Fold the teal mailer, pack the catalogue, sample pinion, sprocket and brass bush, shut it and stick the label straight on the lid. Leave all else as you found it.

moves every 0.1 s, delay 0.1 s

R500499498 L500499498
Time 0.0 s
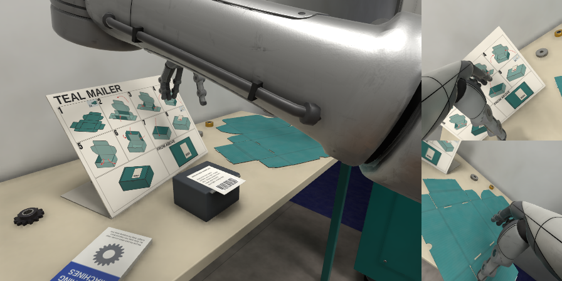C521 R603551473500600500423500563104t509490633i525612635m507613635r489613631e699533426 L484537422500600500577500437104t509510633i525388635m506387635r489387631e473489324

R500496498 L500497498
R500490499e499491501 L500491499e501493502
R500482499e499482501 L501482499e501484502
R500475498e499476501 L501474498e501477502
R501471498e499474502 L501471498e501476502
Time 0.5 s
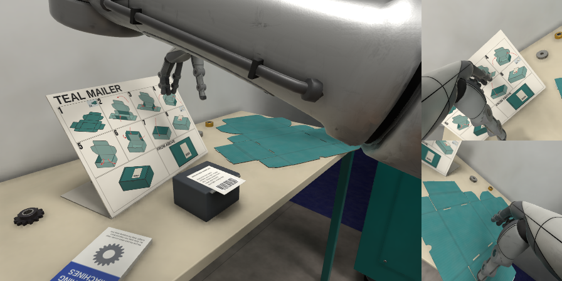C521 R603546473500600500423500563104t509490633i525612635m507613635r489613631e699529426 L484533423500600500577500437104t509510633i525388635m506387635r489387631e473486324

R501471499e499474501 L500472498e501476502
R500473499e499473501 L500474499e501477502
R500476498e499474501 L500476499e501477502
R500475498e499475501 L500475498e501477502
R500476498e499476501 L500476498e501478501
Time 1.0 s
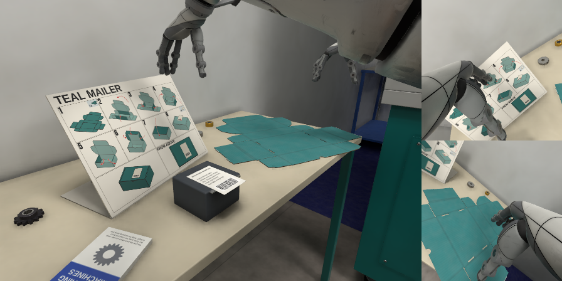C521 R603533473500600500423500563104t509490633i525612635m507613635r489613631e699517427 L484519423500600500577500437104t509510633i525388635m506387635r489387631e473473324

R500479498e500478500 L500480498e500481502
R500487498e501483499 L500487498e500486502
hold
hold
hold
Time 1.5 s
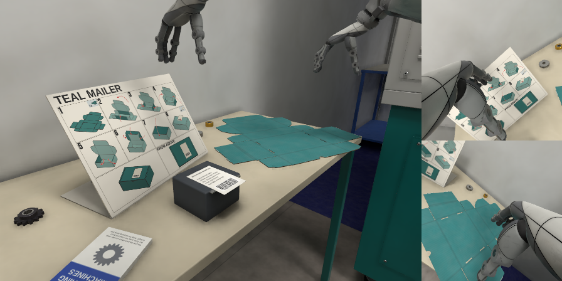C521 R603526473500600500423500563104t509490633i525612635m507613635r489613631e699508426 L484512422500600500577500437104t509510633i525388635m506387635r489387631e473464324

hold
hold
L501499498
R501498499 L506500499502500497500
L517501500504501492500e498502499
L530503500507501486500e497500496
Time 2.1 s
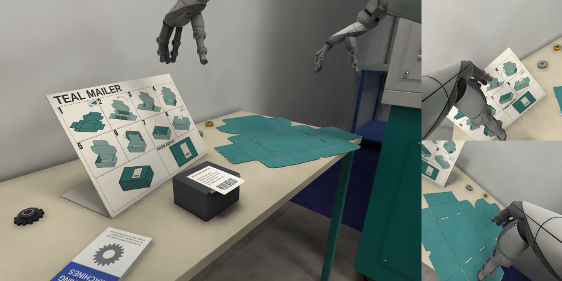C521 R603526473500600500423500563104t509490633i525612635m507613635r489613631e699508426 L486513423503600501577499436104t509510633i525388635m506387635r489387631e473465323

L543503498509500479500e496501495
L556500495510499472500e493503490
L567495491510497464500e492504489
L575488486509494456500e491503486
L579479480506490449500e489505483
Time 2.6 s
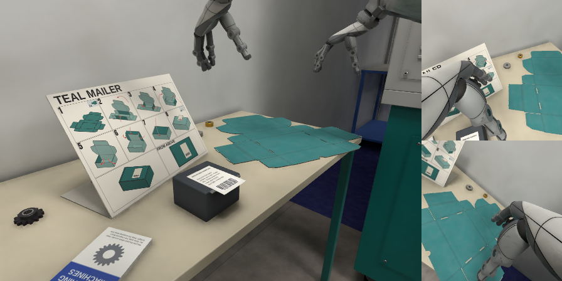C521 R603526473500600500423500563104t509490633i525612635m507613635r489613631e699508426 L515512422546587517573474436104t509510633i525388635m506387635r489387631e470464319

L578468475501487443500e488507481
L571458471496483437500e488508480
L558450471489479433500e487508477
L542447473482476432500e488508477
R500499498 L523451478476473432500e488511477
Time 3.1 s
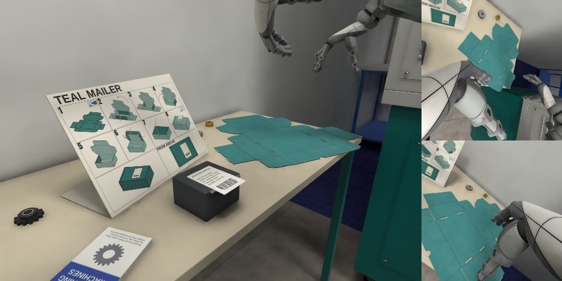C521 R603526473500600500423500563104t509490633i525612635m507613635r489613631e699507426 L552490411591509540527413458104t509510633i525388635m506387635r489387631e465465309

L506459483471471432500e488514477
L491472488467471434500e489513477
L479488491465471438500
L472505492463470444500
L470518491464470449500
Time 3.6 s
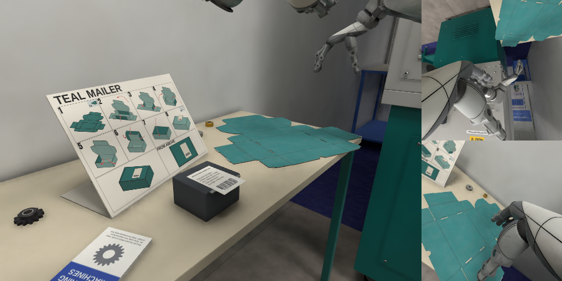C521 R603526473500600500423500563104t509490633i525612635m507613635r489613631e699508426 L548474406534468589434425498104t509510633i525388635m506387635r489387631e460467296

L471528488466472455500
L474535485469474462500e495508484
L477536482473477470500e496506485
L483532481477480476500e497503488
L488525483482484483500
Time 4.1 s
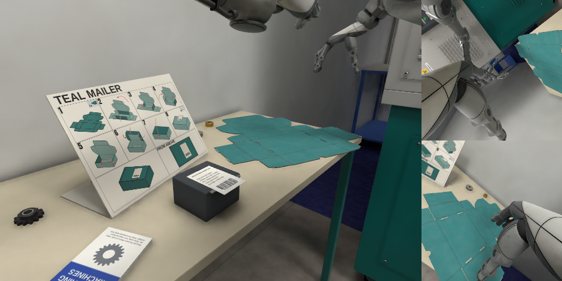C521 R603526473500600500423500563104t509490633i525612635m507613635r489613631e699508426 L532492401481518597403482485104t509510633i525388635m506387635r489387631e458470287

L493518487488489489500
L496510492494494494500
hold
L500500498499500500500
hold
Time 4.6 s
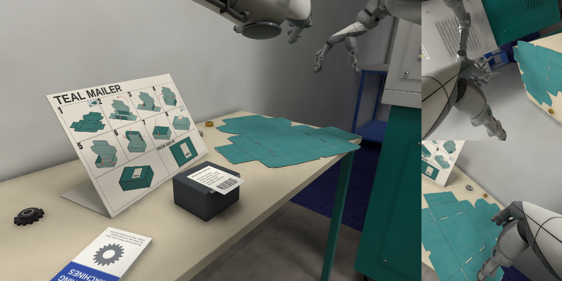C521 R603526473500600500423500563104t509490633i525612635m507613635r489613631e699508426 L529499396473536589404493473104t509510633i525388635m506387635r489387631e457470284

hold
L500499499
L496499502500498500500
L488499506499495498500e498509503
L477500512498491497500e496517504
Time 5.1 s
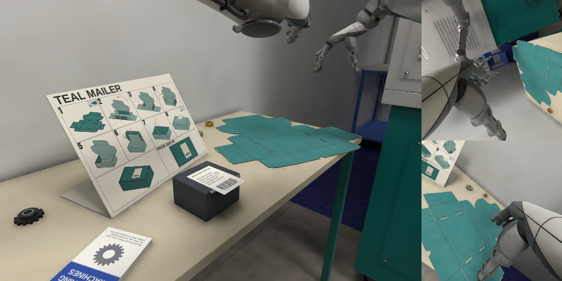C521 R603526473500600500423500563104t509490633i525612635m507613635r489613631e699508426 L528499397471536589404493472104t509510633i525388635m506387635r489387631e457469284

L466502517496488495500e496521505
L458506518493485493500e496525506
L451511517490483491500e496532507
L447519513486482490500e496539508
L447527506483483488500e497540506
